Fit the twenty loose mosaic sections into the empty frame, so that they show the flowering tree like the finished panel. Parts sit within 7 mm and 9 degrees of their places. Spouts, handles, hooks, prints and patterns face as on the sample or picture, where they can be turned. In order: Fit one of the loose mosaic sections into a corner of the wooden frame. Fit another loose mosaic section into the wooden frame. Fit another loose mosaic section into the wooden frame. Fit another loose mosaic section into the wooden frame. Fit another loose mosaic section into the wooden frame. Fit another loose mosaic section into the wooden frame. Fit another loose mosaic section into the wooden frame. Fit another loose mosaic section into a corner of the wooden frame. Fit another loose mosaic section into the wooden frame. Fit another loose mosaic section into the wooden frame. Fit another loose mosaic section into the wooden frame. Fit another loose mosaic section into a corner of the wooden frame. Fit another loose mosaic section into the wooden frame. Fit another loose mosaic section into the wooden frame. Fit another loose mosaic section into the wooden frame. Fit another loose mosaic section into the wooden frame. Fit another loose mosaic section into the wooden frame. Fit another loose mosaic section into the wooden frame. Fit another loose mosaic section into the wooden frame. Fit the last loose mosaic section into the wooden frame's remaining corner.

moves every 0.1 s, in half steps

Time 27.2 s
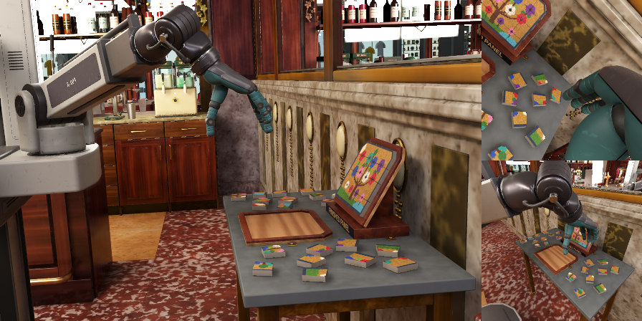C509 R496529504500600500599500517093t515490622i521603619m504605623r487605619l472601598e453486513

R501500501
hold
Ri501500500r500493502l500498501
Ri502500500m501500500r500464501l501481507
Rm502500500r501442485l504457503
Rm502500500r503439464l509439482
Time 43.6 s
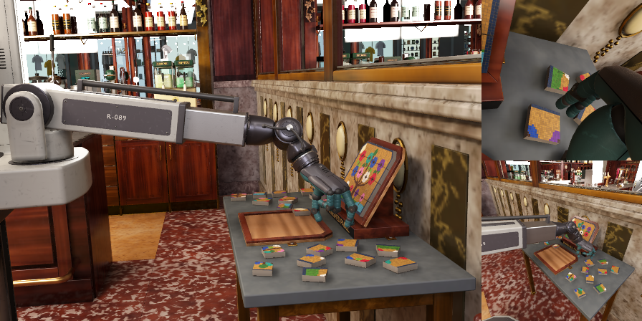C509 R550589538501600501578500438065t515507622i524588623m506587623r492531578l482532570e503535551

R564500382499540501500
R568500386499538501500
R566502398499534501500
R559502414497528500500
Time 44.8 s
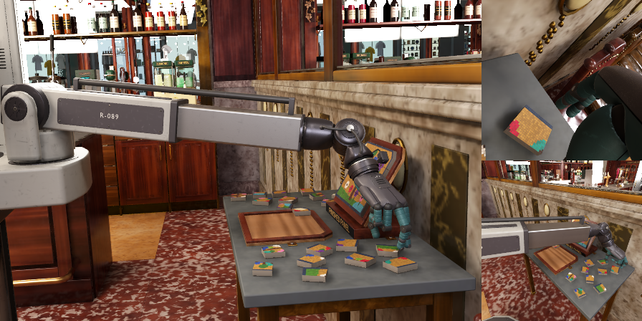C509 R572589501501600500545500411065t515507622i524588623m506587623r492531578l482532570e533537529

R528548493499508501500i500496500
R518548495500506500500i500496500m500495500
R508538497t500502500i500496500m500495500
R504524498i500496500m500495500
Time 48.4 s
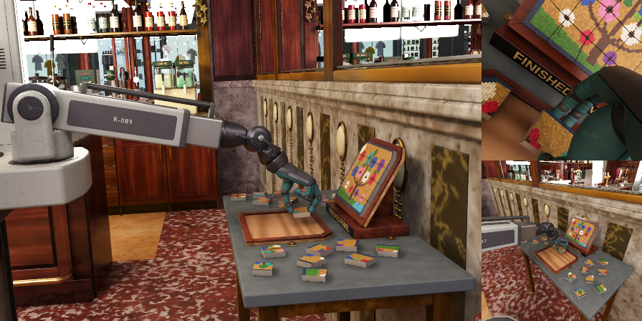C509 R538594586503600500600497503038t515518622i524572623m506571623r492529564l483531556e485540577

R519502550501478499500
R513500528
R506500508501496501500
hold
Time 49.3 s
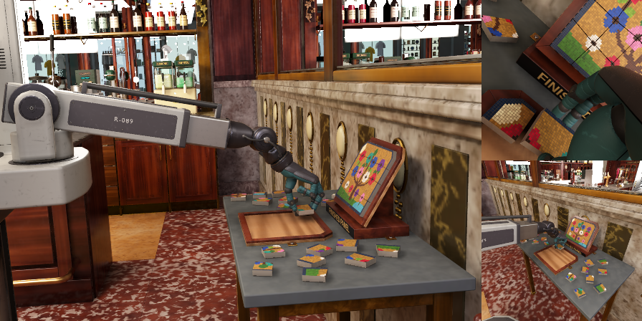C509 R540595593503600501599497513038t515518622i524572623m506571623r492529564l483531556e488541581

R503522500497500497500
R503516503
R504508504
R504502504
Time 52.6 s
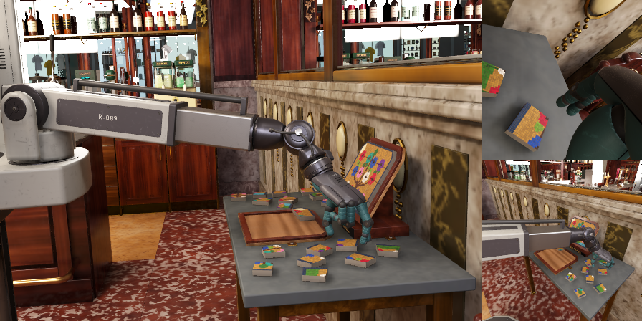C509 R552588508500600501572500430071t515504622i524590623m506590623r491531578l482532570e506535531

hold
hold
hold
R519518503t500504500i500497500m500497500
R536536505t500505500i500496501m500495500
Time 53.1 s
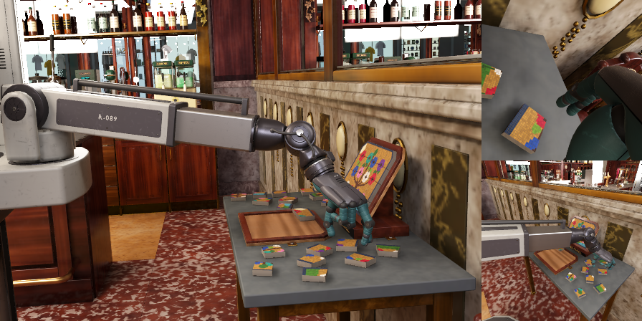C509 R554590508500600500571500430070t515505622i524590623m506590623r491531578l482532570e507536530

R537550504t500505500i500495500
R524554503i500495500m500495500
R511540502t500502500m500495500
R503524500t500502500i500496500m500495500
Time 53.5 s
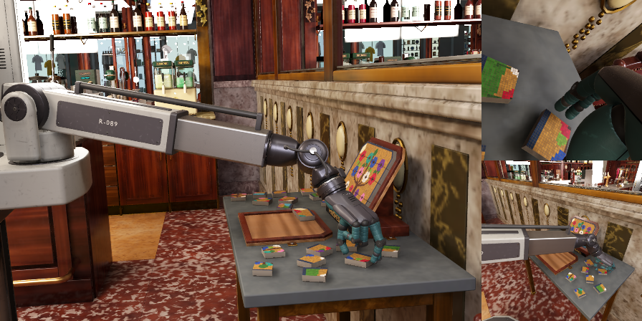C509 R559600508500600500571500430059t515510622i524583623m506584623r491531578l482532570e513545531

R501510499t500502500i500495500m500494500
Rt500503500i500495500m500494500
Rt500504500i500495500m500494500
Rt500504500i500495500m500494500
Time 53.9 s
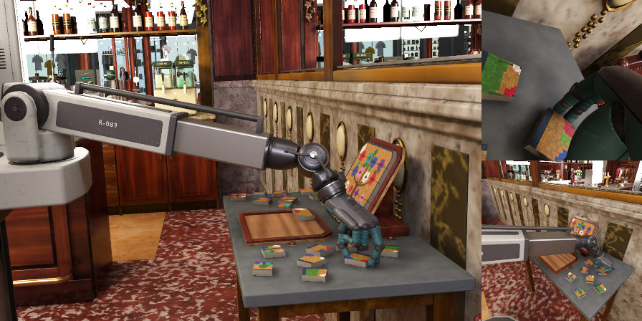C509 R559601508500600500572500430049t515513622i524578623m506577623r491531578l482532570e513546530

Rt500504500i500495500m500494500
Rt500499500i500495500m500499500
Rt500505499i499498500m500497499
Rt501513498i499496500m500494498r500499496l501499498
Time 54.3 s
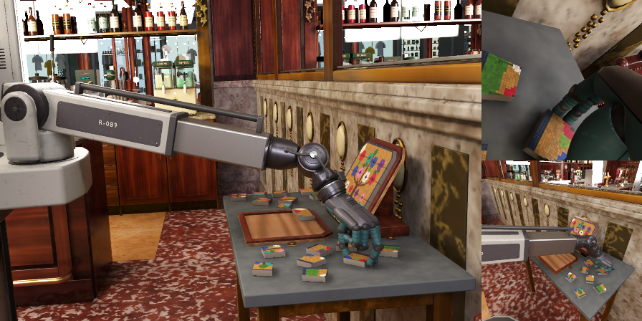C509 R559601508500600500572500430046t515513622i524575623m506574623r491531578l482532570e513546530

Rt501521496i499493499m500491497l502499496
Ri499491499m500490497r500499496
Rt501521495i499489498m500487496r500499496l502500496
Rt501521496r500499496l501499496
R500498500r500499496l501499496
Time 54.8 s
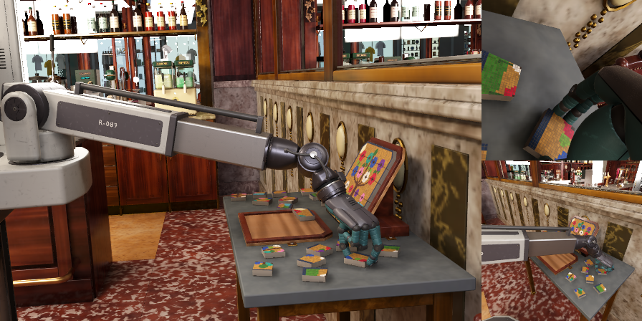C509 R559601508500600500572500430044t515515622i524574623m507574623r492530573l483531564e513546530

R500482503m499488497r500499496l501499496
R498464509500498500500r500499496l501500496
R489458536501490499500r500499496
R478462566500482497500r500499496l500500498
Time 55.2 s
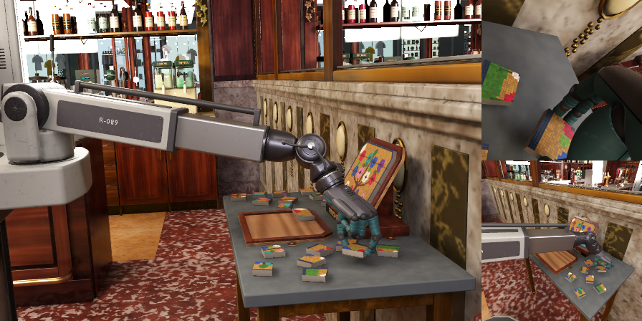C509 R559596510501600500572500431044t515515622i524574623m506573623r492529569l484530560e511541533

R468476592500476494500r500500496l500500498
R464490605501472493500
R460498612500470494500
R462500614500468494500r500500497l500501500
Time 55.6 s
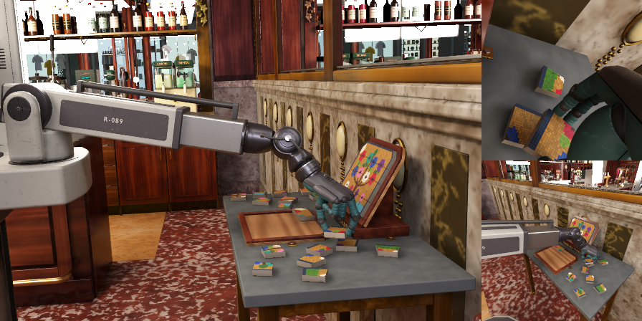C509 R551592533505600500585496448044t515515622i524574623m506573623r492528566l483530557e498539547

R462502614500468494500
R462502614501470493500
R462500614501470493500
R462500614500468494500
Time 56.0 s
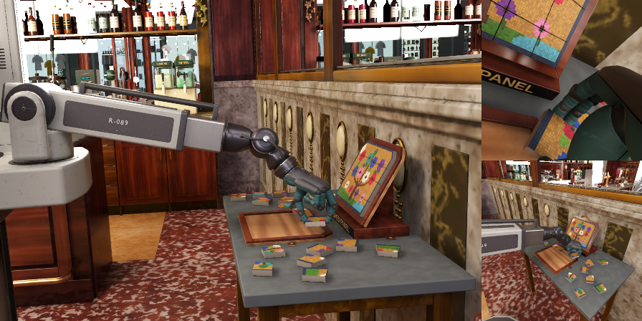C509 R543592554510600501594491466044t515515622i524574623m506573623r492528564l483531556e486540562

R462502614500468494500
R460502615500470494500
R462502614498470493500
R462502611497468494500
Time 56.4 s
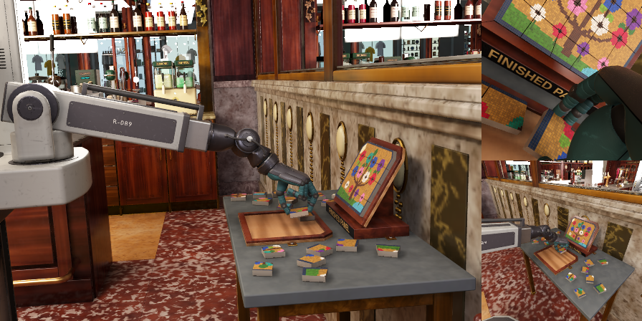C509 R534592582515599501598485491044t515515622i524574623m506573623r492528564l483531556e475541576

R465506601498472496500
R470508589498476496500
R479506568498480496500
R485504546500486497500
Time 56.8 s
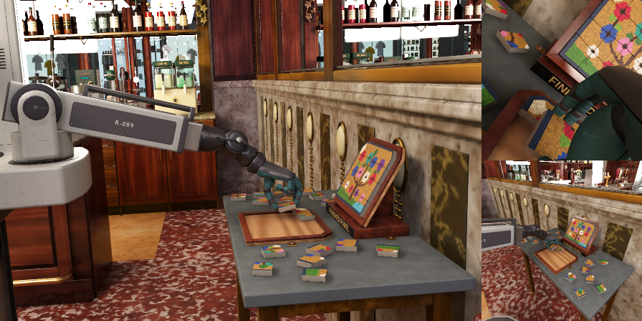C509 R527593601518598501598482509044t515515622i524574623m506573623r492528564l483531556e469543587

R493502523
R499500507
hold
hold
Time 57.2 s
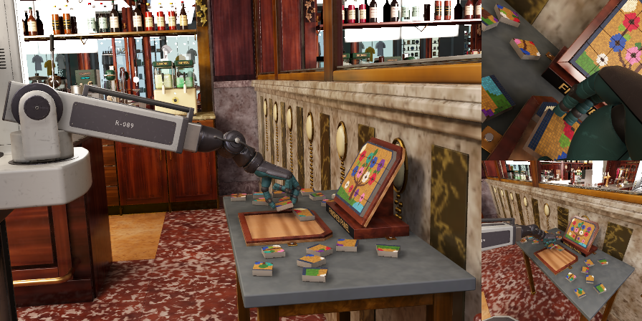C509 R526593604519598502597481512044t515515622i524574623m506573623r492528564l483531556e468543588

hold
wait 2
R503500497
hold
hold
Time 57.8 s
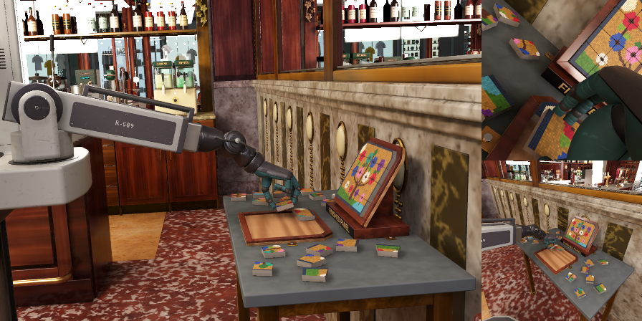C509 R526593604519598502597481512044t515515622i524574623m506573623r492528564l483531556e468543588

hold
R500510500499500501500
R499520501
R501520501497500500500
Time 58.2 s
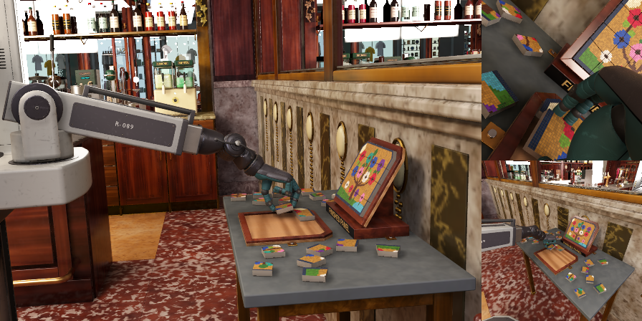C509 R526596604518598501598482512044t515515622i524574623m506573623r492528564l483531556e468545588

R504516501
R506508503
R504504504
R503500503
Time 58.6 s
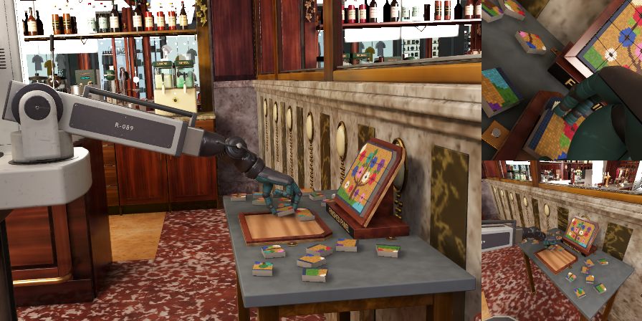C509 R527598605518598501598482512044t515515622i524574623m506573623r492528564l483531556e469547589

hold
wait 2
R501502499t500511499i500495500m500494499
R504502498t500499500i500499500m500499500r500500501
Ri500501500m500501500r500500501
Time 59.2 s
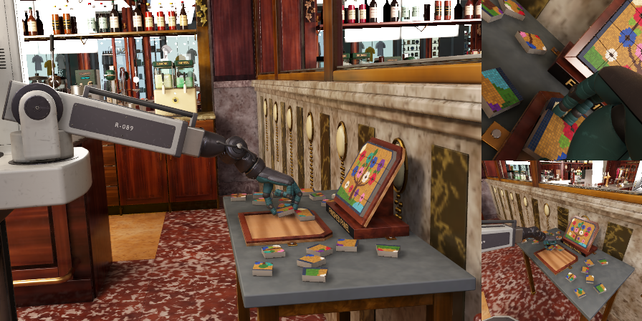C509 R527598605519598501598482512045t515513623i524574623m506573624r492528564l483531556e469547590

Rr500500499
Rt500500499i500501500m500501500r500500499
R501498499t500499500i500501500m500501500
R500482497501500501500t500495500i500505500m500505500r500500501
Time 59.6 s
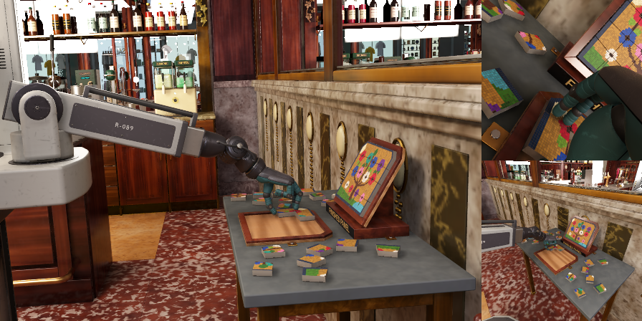C509 R527597605518598501598482512049t515512622i524576623m506575624r492528565l483531557e469547590

R502464491501506501500t500493500i500509500m500511499r499501506l499501504
R508456461503522503500t500492500i500512500m500513499l499500506
R513460429507540504500t500496500l500500510
R511476402509554505500t500500499m500504500r500502508l500501507
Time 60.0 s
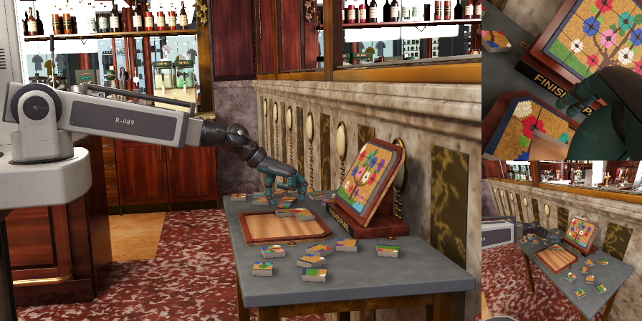C509 R529589594516599501598484491069t515504622i524588623m506588623r491529572l482531564e470539586

R509492386510564507500t500502500r500501503
R503500381509570508500r500501503l500501502
R497500378506570508500r500501503l500500502
R488500379506570508500l500500502
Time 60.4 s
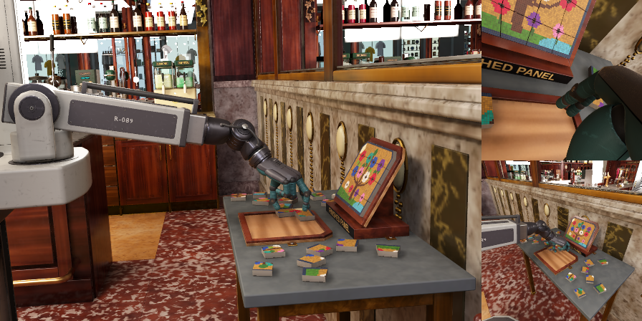C509 R528588569511599502583491444068t515506622i524589623m506589623r492531577l482532568e473537578

R481500378505570507500l500500504
R474502380505570507500
R467502381503570508500
R459502382503570508500
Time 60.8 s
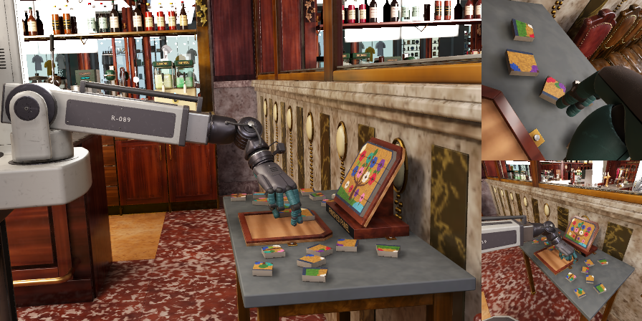C509 R522588544507600502545498411068t515506622i524589623m506589623r492531578l482532570e478535566

R453502382502568507500
R448502385500566508500
R444500390500564508500
R444500401499558507500
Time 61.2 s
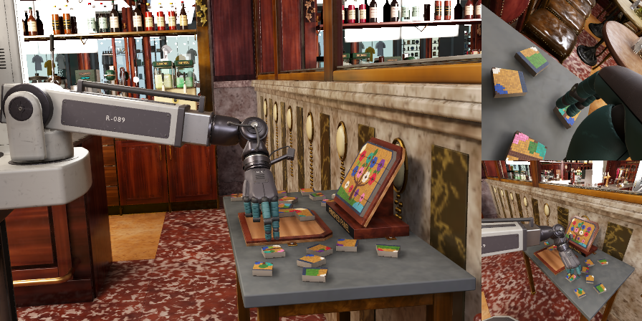C509 R512588523504600501504501400068t515506622i524589623m506589623r492531578l482532571e481534551

R450502415499550507500
R461502435499538507500
R472502456499526504500
R485502478
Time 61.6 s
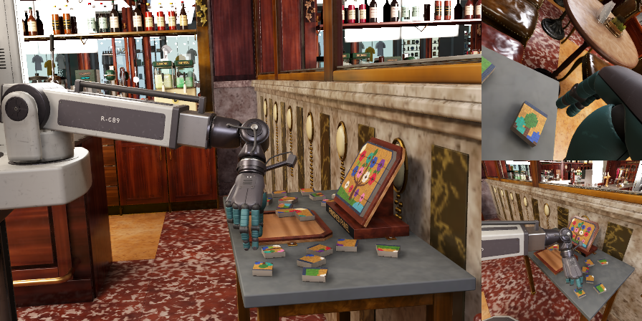C509 R502588508501600501475501403068t515506622i524589623m506589623r492531579l482532571e482534540

R497500494499504501500
hold
hold
R512518484t500502500m500498500
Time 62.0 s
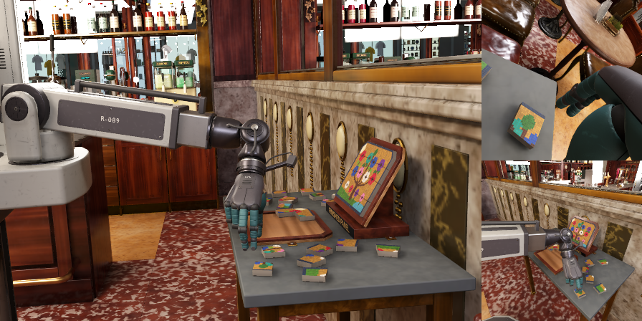C509 R502589508500600500474500403068t515506622i524589623m506589623r492531579l482532571e482534540

R521536468500498500500t500505500i500497500m500495500
R521550468
R514554478t500504500i500496500m500495500
R509542490i500496500m500495500
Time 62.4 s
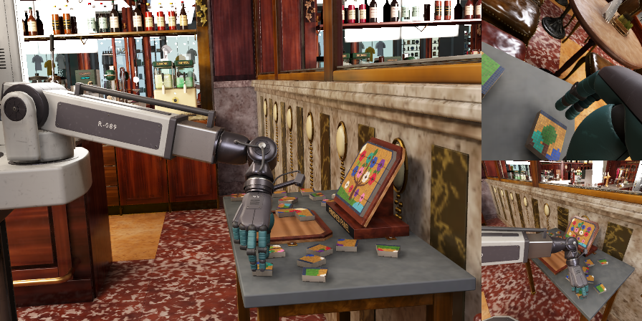C509 R506598502500600500475501403059t515511622i524585623m506584623r492531579l482532571e486542535

R503524497i500495500m500495500
R500510500t500502500i500495500m500495500
Rt500503500i500496500m500495500
Rt500503500i500496500m500495500
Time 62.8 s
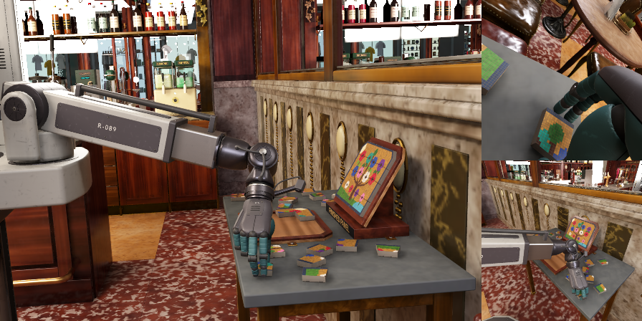C509 R506601502501600500475500403049t515514622i524579623m506577623r492531579l482532571e486545535

Rt500504500i500495500m500495500
Rt500504500i500495500m500495500
Ri500495500m500495500
Rt500499500i500494500m501500500
